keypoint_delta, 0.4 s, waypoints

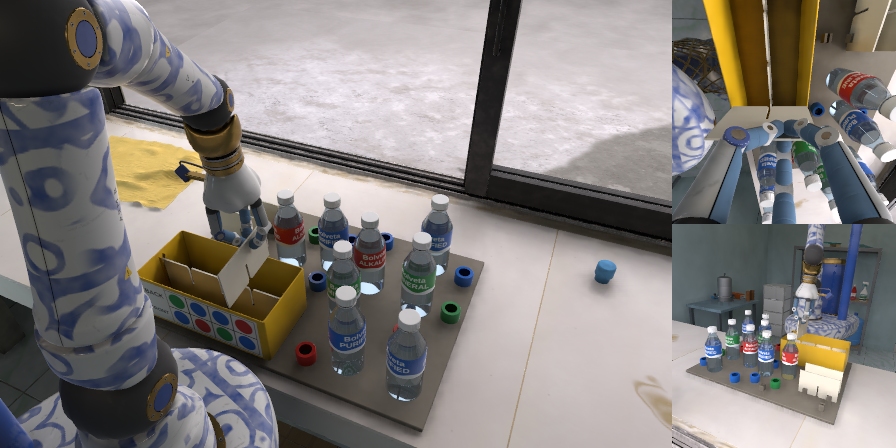R -162 557 651, 8 100 5, 82 -9 56, 0, tips 0 -8 146, 6 3 146, -9 5 147. Base. Camera 748, -2 63 78, 100 3 0

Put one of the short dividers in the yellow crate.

R503512508500500490493502485t500510495i486497492m516490489 B500500500
